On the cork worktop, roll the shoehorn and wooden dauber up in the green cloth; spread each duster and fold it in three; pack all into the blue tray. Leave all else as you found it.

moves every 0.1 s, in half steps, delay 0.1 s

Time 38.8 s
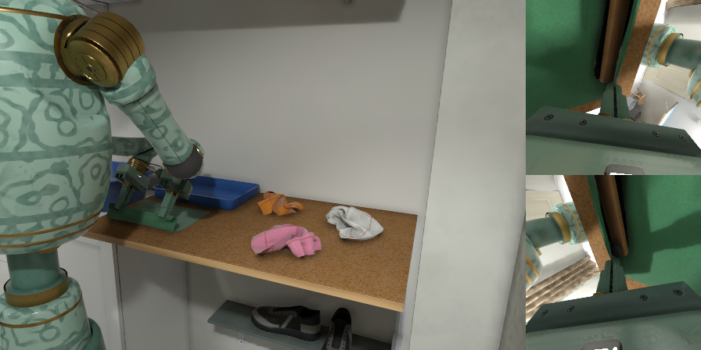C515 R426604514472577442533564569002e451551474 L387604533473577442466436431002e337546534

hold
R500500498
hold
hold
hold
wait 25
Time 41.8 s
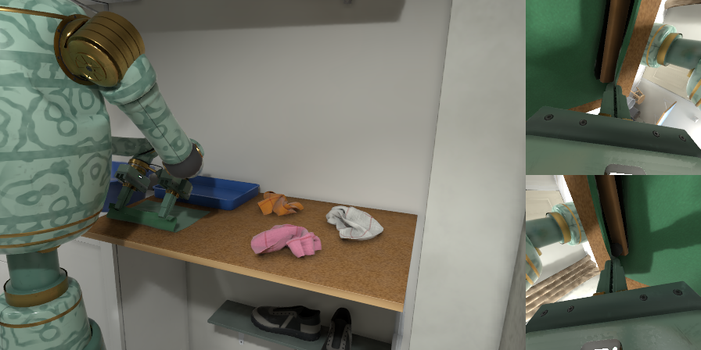C515 R426604514472577442533564569002e451550475 L387604533472577442467436431002e338545535

R502500504 L502500504
R505502510 L505502510
R505502514 L507504515
R507502515 L507504515
R508502517 L507504515
R507504515 L507504515
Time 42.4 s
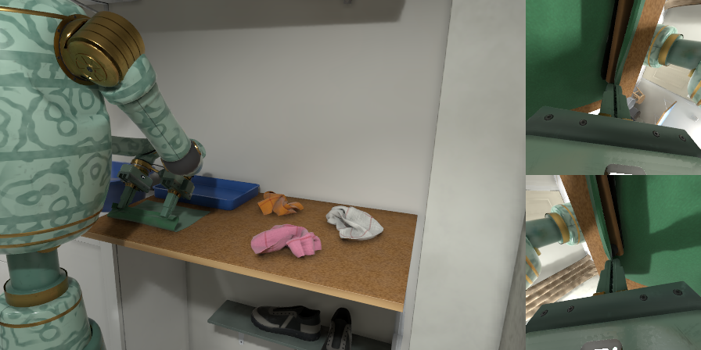C515 R427604516472577442533564569002e449549477 L388604535472576442467435431002e342544534

R505504512 L507504513
R505502508 L505502510
R502500504 L502502504
hold
hold
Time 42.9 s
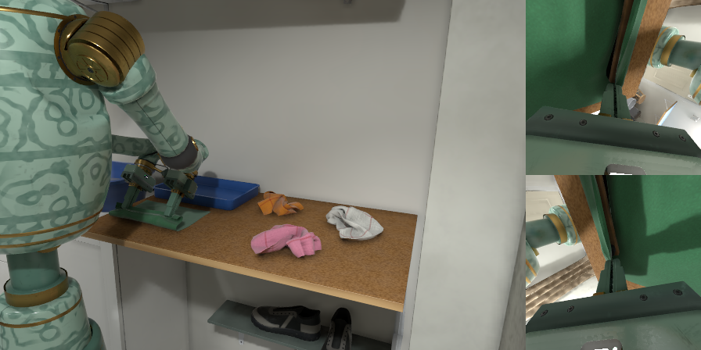C515 R429605519472577442533564569002e447546481 L390605539472576442467436431002e346542534

hold
L498500498500500500520
hold
L500500500
hold
hold
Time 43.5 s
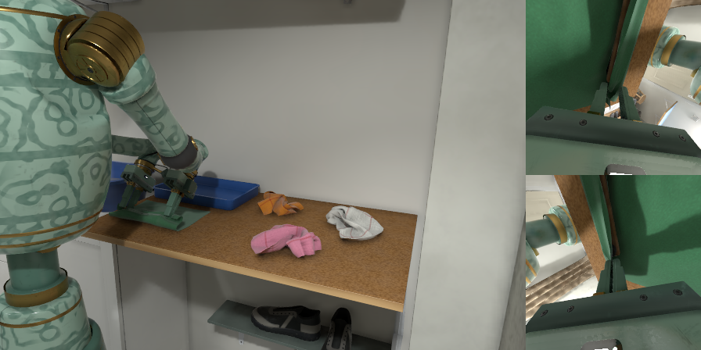C515 R429605519472577442533564569002e447546481 L389605539472577442467436431022e346542534

hold
hold
hold
R500500498500500500520
hold
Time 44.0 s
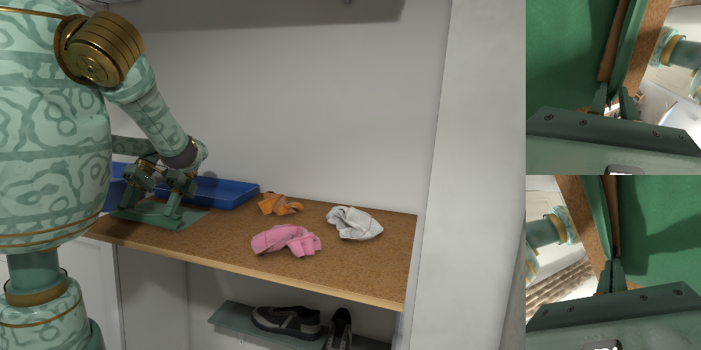C515 R429605519472577442533564569002e447546481 L390605539472577442467436431022e346542534

hold
hold
hold
hold
hold
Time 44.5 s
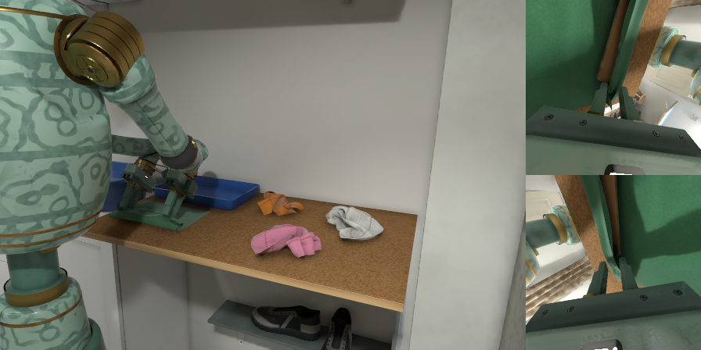C515 R429605519472577442533564569022e447546481 L390605539472577442467436431022e346542534

R503502506506500497500 L502500504506500497500
R505504510512500495500 L503502508512500495500
R505506514515500493500 L505504510515500493500
R507506515517500490500 L507506511517500490500
R507506515519500490500 L507506515519500488500
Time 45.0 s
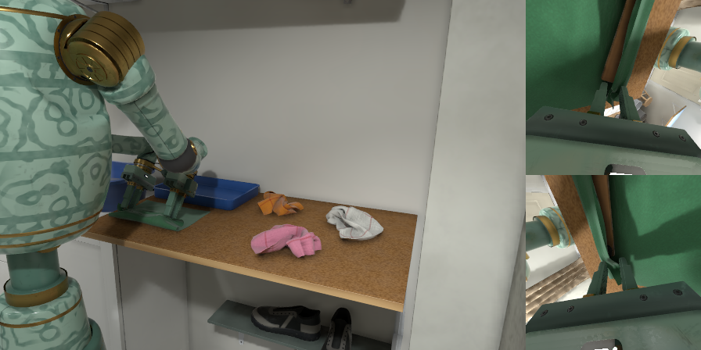C515 R430606522475583449536556575022e447548479 L391606541475583449464444426022e343543534

R507506515521500490500 L507506515521500490500
R509506515523500490500 L507504515523500490500
R510506517523500488500 L510504517523500488500
R510504517523500488500e476524476 L510504517523500488500
R508502517525500488500 L508502517525500488500
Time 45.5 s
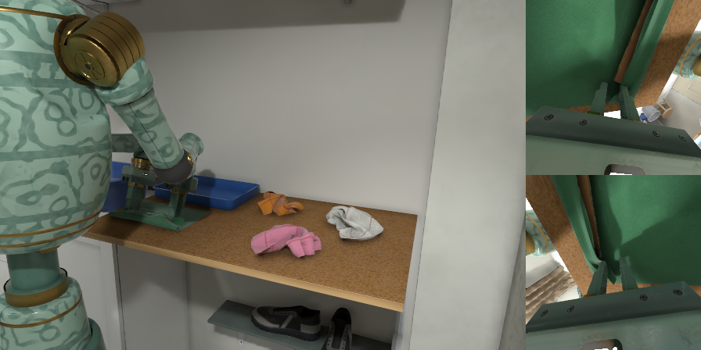C515 R432608526484593467540536584022e445553473 L393608545484593467459464416022e337546534

R505498514525500488500 L507498513525500488500
R503490512525500488500 L507490509525500488500
R501472508523500488500 L508470505523498488500
R496456504521500490500 L508454499521498490500
R486458495515500493500 L507458487515500493500
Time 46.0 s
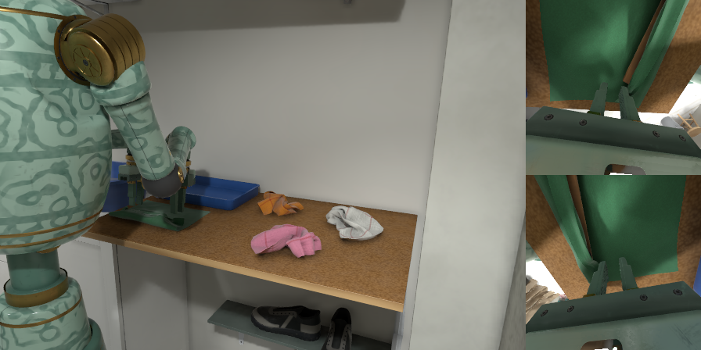C515 R433604530495599490543511590022e441559465 L395604548496599489457488410022e329549533

R479472484510500495500 L504472474512502495500
R472482472508500495500 L499482460508500497500
R467486465506500497500e507512469 L496484452506500497500e487512487
R471488468504500498500 L496488454504500498500
R478492476504500498500 L497492464
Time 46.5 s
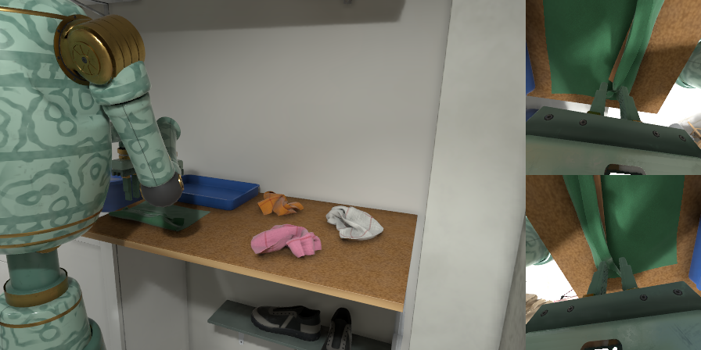C515 R427597524499600499543501590022e442563458 L395597539500600499456499410022e325550532

R487496485502500500500 L496496482502500500500
L497498494
hold
hold
R512502519500500500510
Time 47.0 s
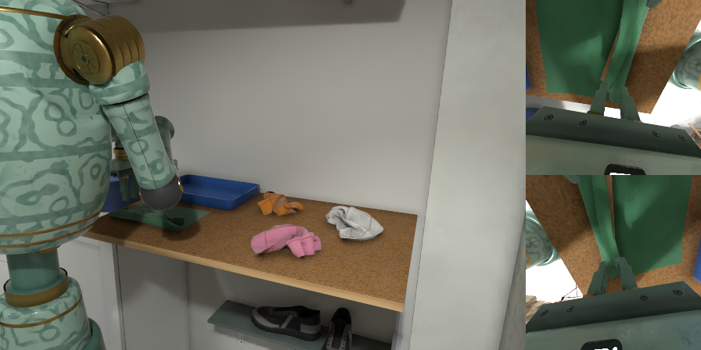C515 R424597521500600500543500590022e442564455 L395596535500600500457500410022e323551531

R525504538 L500500500
R535506551
R539506559
R544506566e496474552
R546506570
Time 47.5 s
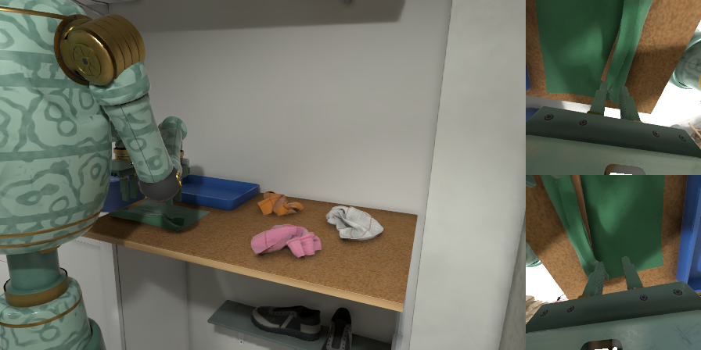C515 R432598533500600500543500590032e440561462 L395596536500600500457500410022e324551531

R544506566
R541506561
R534504549
R525504536
R514502519
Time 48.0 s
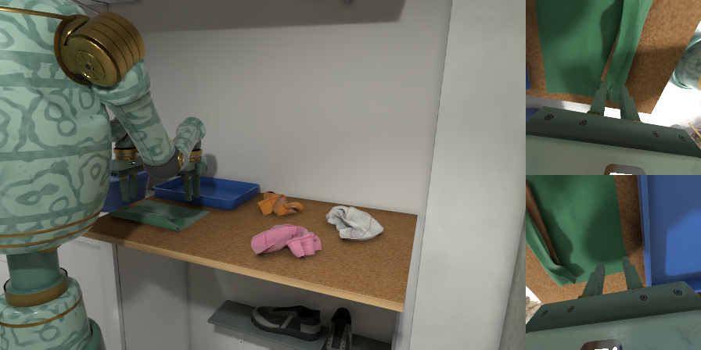C515 R443600549499600500543501590032e439552477 L395596536500600500457500410022e324551531

hold
R500498500
hold
L502500496
L507504485
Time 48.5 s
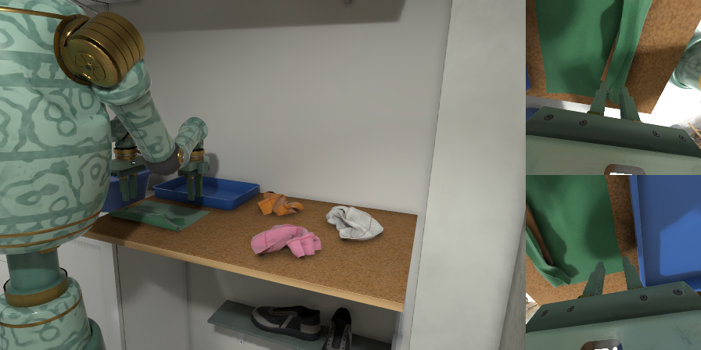C515 R444600551500600500543500590032e438550479 L395596536500600500457500410022e324551531

L512508473
L515510461
L516512456
L517516460
L517518468
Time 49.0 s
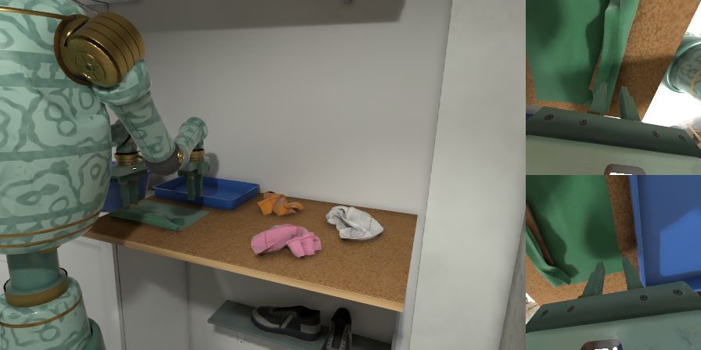C515 R444600551500600500543500590032e438550479 L399599527500600500457500410022e326553528

L515526483
L514530495
L510524505
L509512511
L512504519
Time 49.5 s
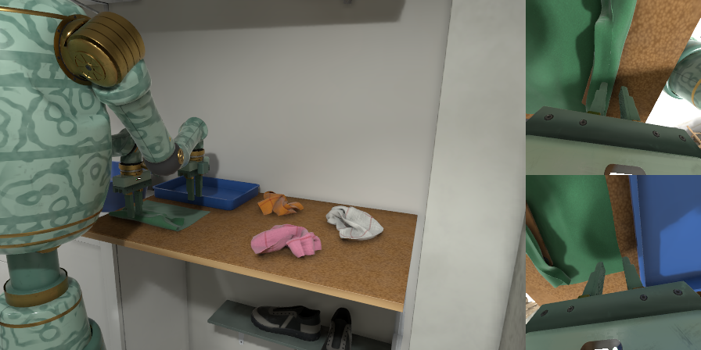C515 R444600551500600500543500590032e438550479 L402606525500600500456500410022e330555525

L512502527
L515500531
L517500533
L517500531
L515500529
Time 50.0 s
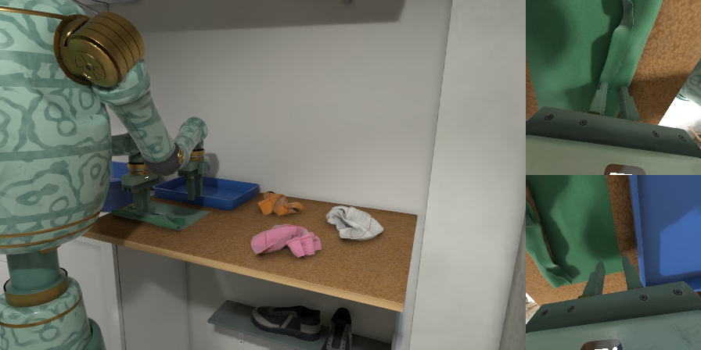C515 R444600551500600500543500590032e438550479 L406606532500600500457500410022e334553526

L513502529
L512502527
L512502527
L512502527
L511496531500500500500
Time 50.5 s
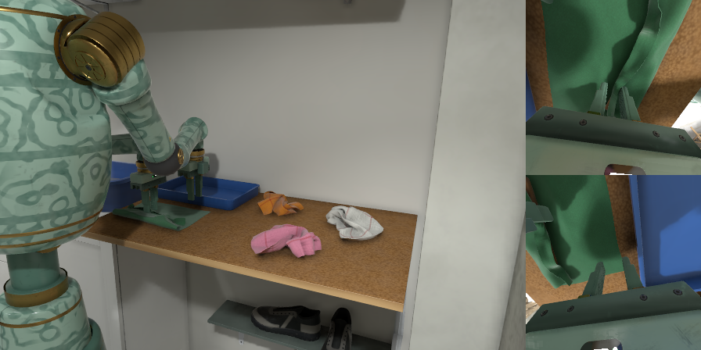C515 R444600551500600500543500590032e438550479 L410607540500600500457500410022e338551528

L505490538
L496480543
L486474549
L482476550
L484482550
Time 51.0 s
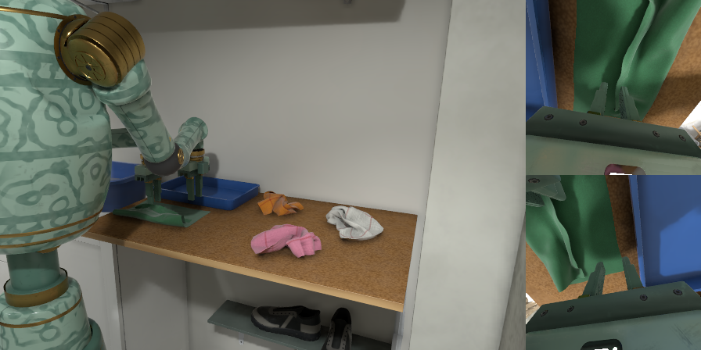C515 R444600551500600500543500590032e438550479 L409603552500600500457500410022e340547532

L486492547
L488498547
L490498547
L490498545
L493500537
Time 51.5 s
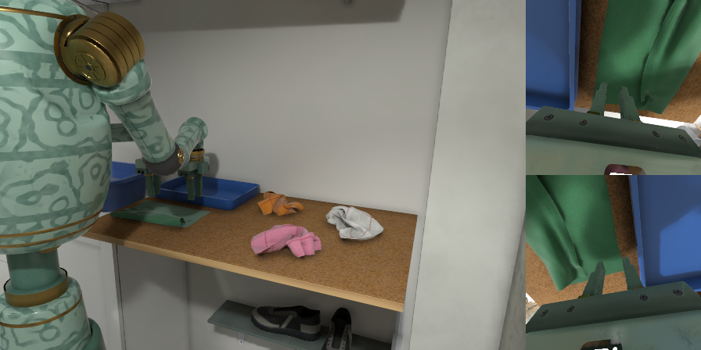C515 R444600551500600500543500590032e438550479 L406601565500600500457500410022e339543536

L494500527
L497498514
L498498504
hold
hold
R489496487500500500540 L496494482500500500540
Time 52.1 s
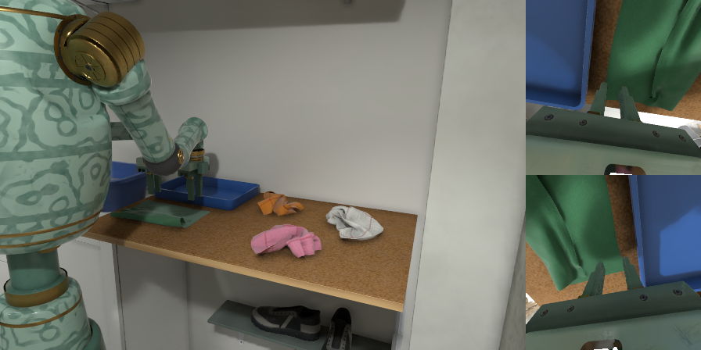C515 R444600551500600500543500590032e438550479 L405601570500600500457500410022e340541538

R478492474500500500540e504518478 L491490467500500500540
R469490465500500500540e505524469 L488486453500500500540
R464490459498500500513e503526468 L487484445500500500523
R462492457e501524466 L487486447
R462494457e501522466 L487492445e479518486
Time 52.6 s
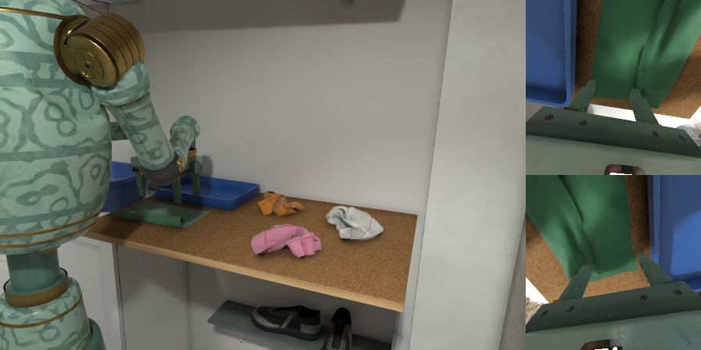C515 R438599544500600500543500590085e439555473 L402599561500600500457500410062e334544537

R464500455e499520464 L487498445
R464504453e497522464 L487502443
R464506453e495520462 L485506443
R464510455e495518464 L485510445
R470510460 L488510451
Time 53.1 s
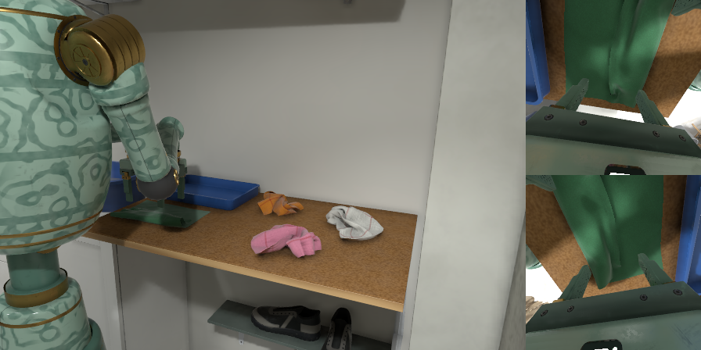C515 R428599532500600500543500590085e438561463 L399598546500600500457500410085e328549533

R477508470 L489506465
R487504485 L494504482
L497502494
hold
hold
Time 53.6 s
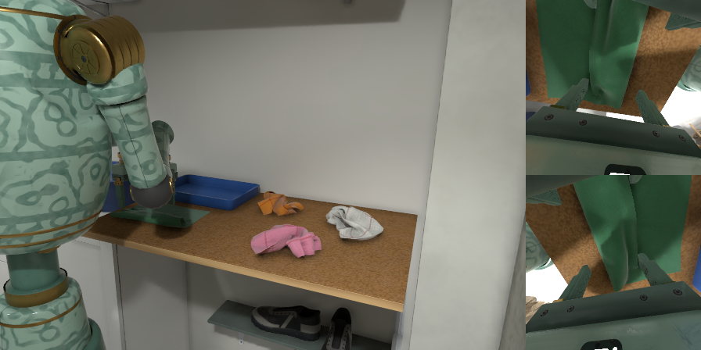C515 R423600525500600500543500590085e437564457 L397600538500600500457500410085e325551531

R500508500 L500508500
R500516500 L502516500
R500524502 L502524500
R500528502 L502528500
R500528502 L502528502
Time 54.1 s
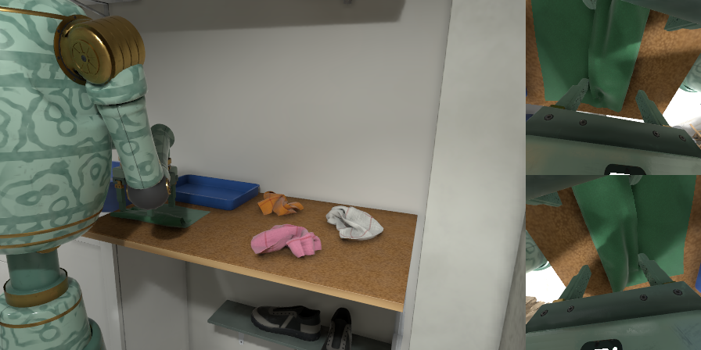C515 R423604526500600499543501590085e434564457 L397603538500600500456500410085e326552530

R500526502 L502526502
R500524500 L502522500
R500518500502500500500 L502518500
R500508500 L500510500
hold
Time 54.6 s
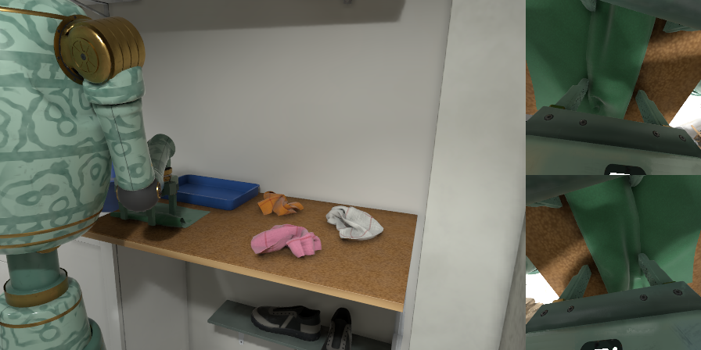C515 R423611526500600500543500590085e430565455 L398610538500600500456500410085e326554528

hold
hold
R500500500500500500497 L500500498500500500497
hold
R500500500500500500497
L500498500500500500497
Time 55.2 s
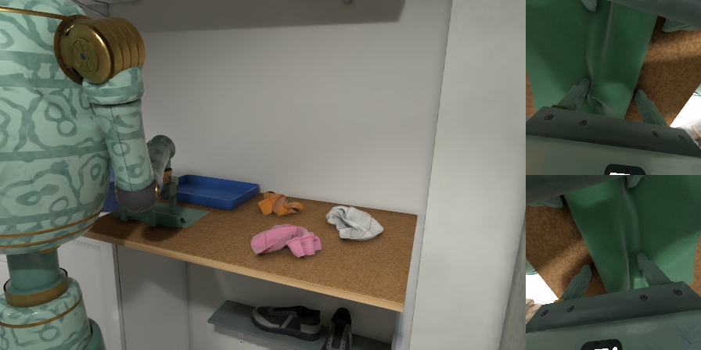C515 R423611526500600500543500590082e429565455 L397611538500600500456500410082e326554527

R500498498500500500497
L500498500500500500497
R500500500500500500497
R500500500 L500500500500500500497
R500498500500500500497
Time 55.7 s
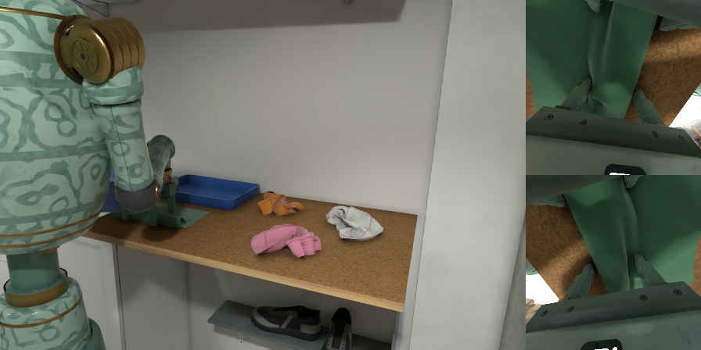C515 R423611526500600500543500590073e429565455 L397611538500600500456500410076e326554527

L500500500500500500497
R500500500500500500497
L500498498500500500497
R500500498500500500497
L500500500500500500497
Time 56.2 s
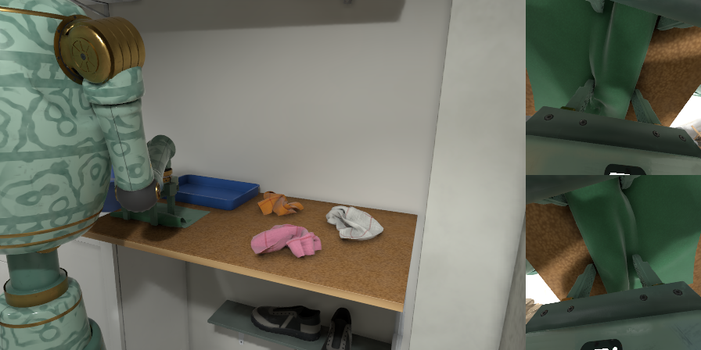C515 R423611526500600500543500590067e429565455 L398611538500600500456500410067e326554527

R500498500500500500497 L500500500
Re506500501 L500500500500500500497
R498500500500500500497
L500498500500500500497
R500500498500500500497
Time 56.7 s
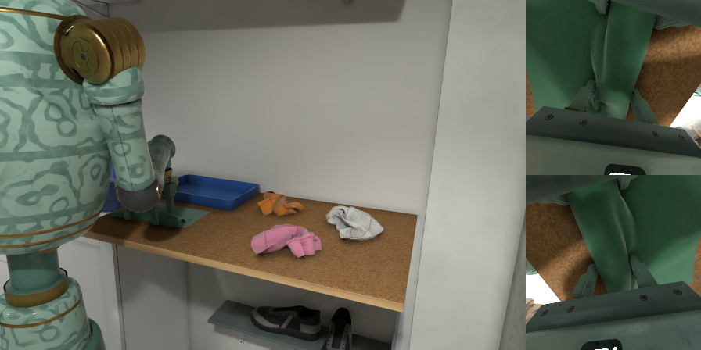C515 R423611526500600500543500590058e430565455 L398611539500600500456500410062e326554527

L500500498500500500497
R500498500500500500497
L500500500500500500497
R500500500500500500497
L500498500500500500497
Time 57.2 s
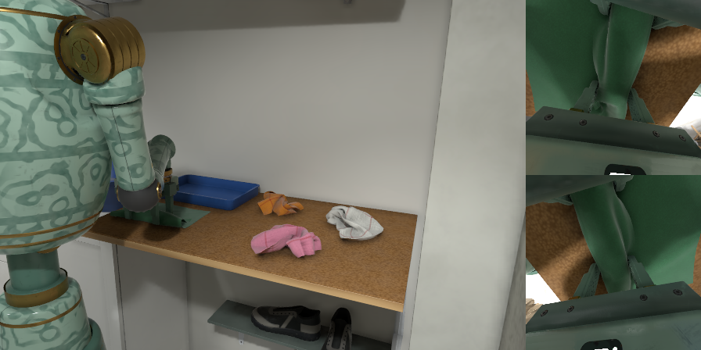C515 R423611526500600500543500590052e430565455 L398611538500600500456500410053e326554527

R500500498500500500497
L500500498500500500497
R500498500500500500497
L500500500500500500497
R498498500500500500497 L500498500
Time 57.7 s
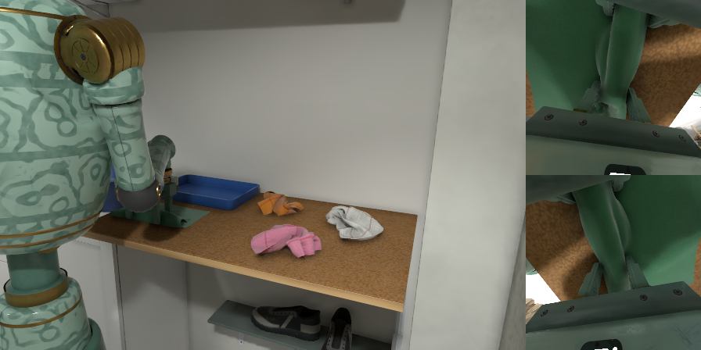C515 R423611526500600500543500590043e430565455 L398611538500600500456500410047e326554527

L500498500500500500497
R500500500502500500497
L498500500500500500497
R500500498500500500497
L500500500500500500497
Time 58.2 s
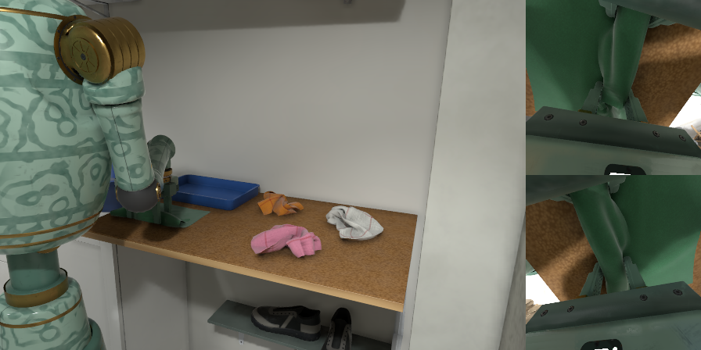C515 R423611526500600501543500590037e430565455 L398611538500600500456499410038e326554528

R500500500500500500497
R500500500 L500500498500500500497
R500498500500500500497
L500498500502500500497
R500500498500500500497
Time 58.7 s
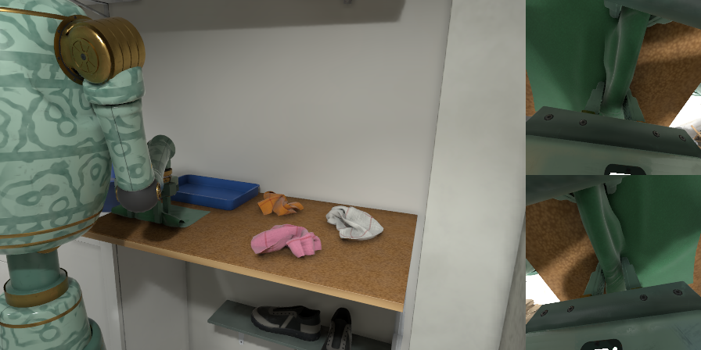C515 R423611526500600500543500590029e430565455 L398611538500600499456499410032e326554528

L500500500500500500497
hold
L500500498500500500497
R500500500
hold
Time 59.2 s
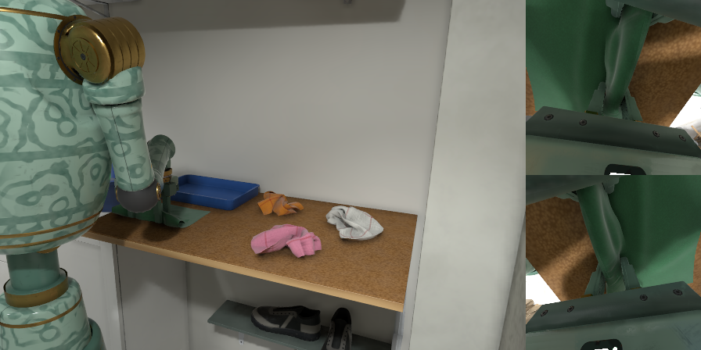C515 R423611526500600500543500590027e430565455 L397611538500600500457500410027e326554528

hold
hold
R500498498494500503500 L500496498494500503500
R500494498486500505500 L500492498486500505500
R500490500483500508500 L500490498483500508500
R498488498481500510500 L500488498481500510500
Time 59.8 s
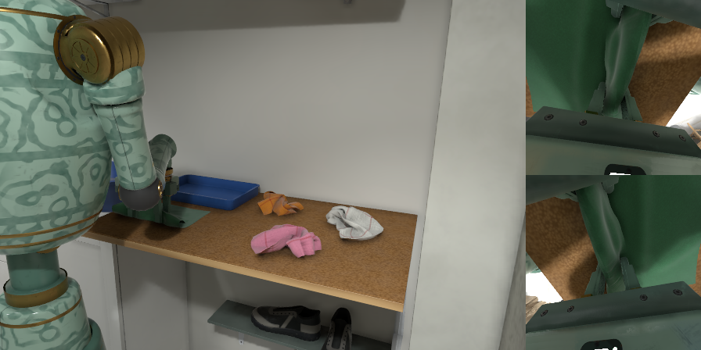C515 R423610526498600496543505590027e431564457 L397610538498600495457495410027e328553528

R498488496479500510500 L500488496479500510500
R498490496477500512500 L498490496479500510500
R498492498477500512497 L498490496479500510500
R498492496479500510500 L500492496477502510500
R498492496479500510500 L500492496477502512500
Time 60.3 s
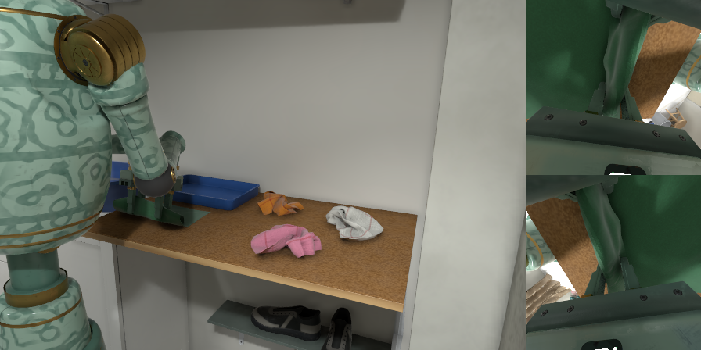C515 R423608525488596476542527587027e436559467 L397607538489596476459474413027e334549531

R498492496477500512500 L497492494475500512500
R498492496473498514500 L497494494475500512500
R498494496473500512500 L498494496473500512497
R498492496475500512500 L498492496475500512500
R498492496477500512500 L497492494475502512500
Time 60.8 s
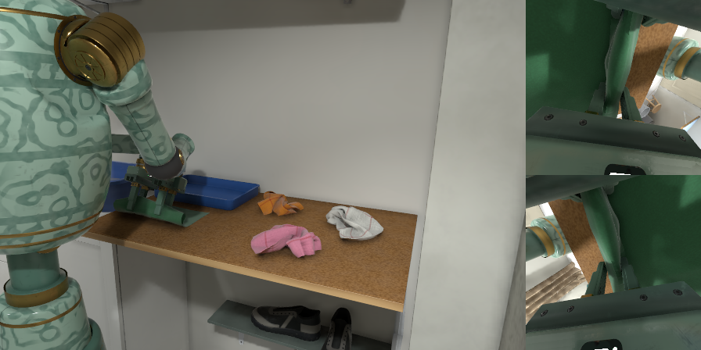C515 R422606524478586454538551578026e439551478 L397606537478586454463449422025e344544533

R498492496479500512500 L497494494477502510500
R500494498481500510500 L500494496481500510500
R502494500485500507500 L500494498485500507500
R500496498488500505500 L498496498488502505500
R498498498494500503500
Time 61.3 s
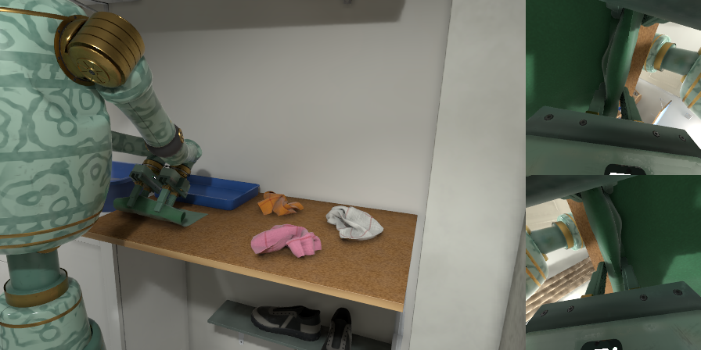C515 R422605524470573438532568566026e436539490 L396604536471573438469431434025e357538532

R498498498498500500500 L500498498498500502500
L500498498500500500500
hold
hold
R500500500500500500532
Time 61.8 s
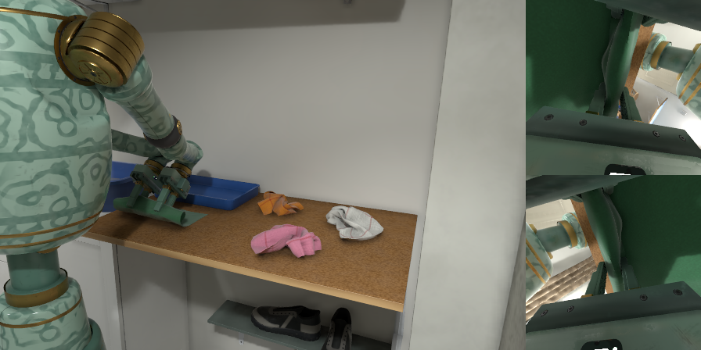C515 R422604523469571436531571564026e435536493 L396604536470571436469429436025e359537531

hold
hold
hold
hold
hold
R502496502508500495500
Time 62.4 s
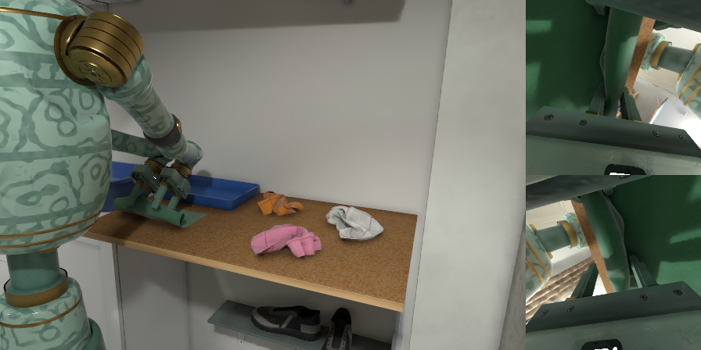C515 R422604523469571436531571564058e435535493 L396604536470571436469429436025e359537531

R503494506515500493500
R500494504521500490500
R502492504525500490500
R502492504525500488500
R502494504525500488500
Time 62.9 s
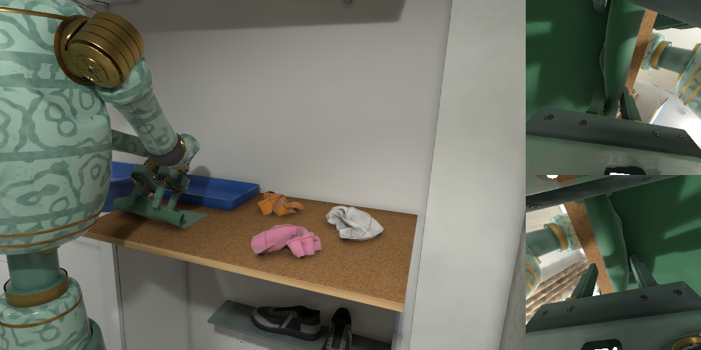C515 R422603525475582448535558573058e439547482 L396604536470571436469429436025e359537531

R500494502529500487500
R500494500531500485500
R500494500533500485500
R500494500533500485500e490532451
R500496500533500483500
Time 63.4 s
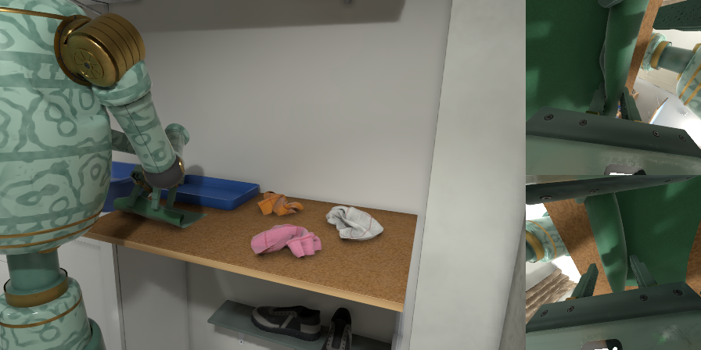C515 R423601526487595473541530586058e440557470 L396604536470571436469429436025e359537531

R500496500533500483500
R500498498533500483500
R500500500535500483500e465526441
R500502500535502483500
R498502500533502483500
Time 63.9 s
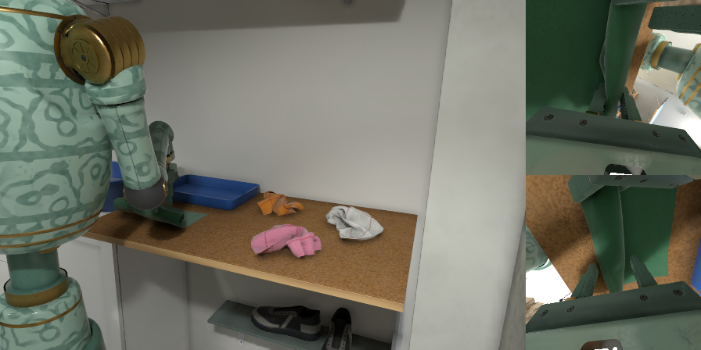C515 R423601526502600504543495590058e432565455 L396604536470571436469429436025e359537531

R500504498533500483500e477518438
R500504498535500483500
R502506500533500483500
R500504502533500483500e485506441
R502504504531500485500
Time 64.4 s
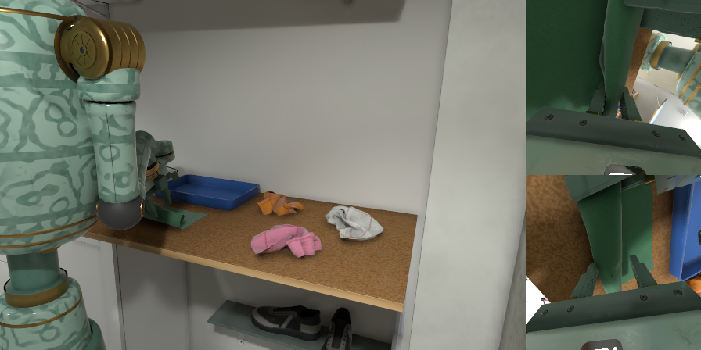C515 R423602526517592535540461583058e424569438 L396604536469571436469429436025e359537531

R502506504529500487500
R503506506527500488500
R505504506527500486500
R503504506523500488500
R500504504517500492500
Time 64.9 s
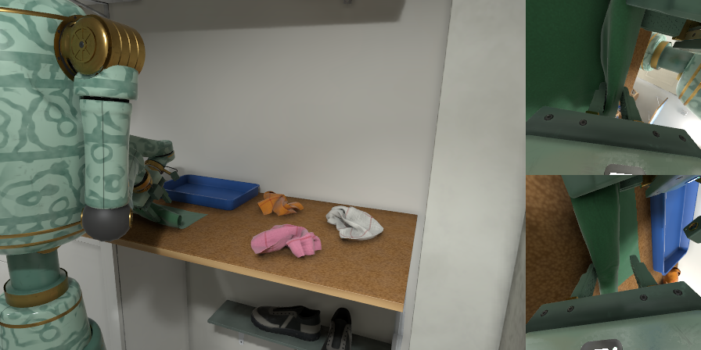C515 R424603527528577558533436569058e423570426 L396604536470571436469429436025e359537531

R502502502510500495500
hold
R500500500
hold
R500500500500500500497
R500502500
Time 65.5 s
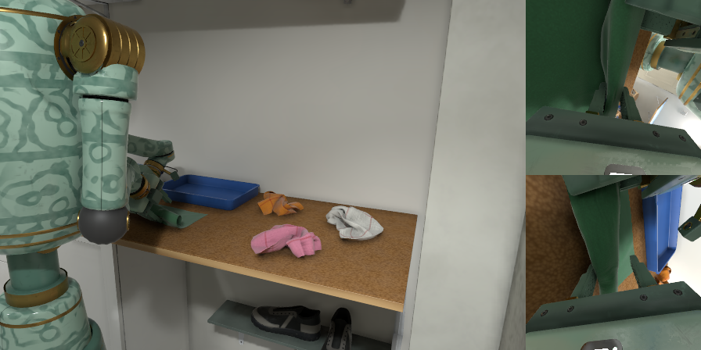C515 R424604528531571564531429564058e423569423 L396604536470571436469429436025e359537531

R500502502500500500497
R500502502500500500497
R500500502500500500497
R500500500500500500497
R500500500500500500497
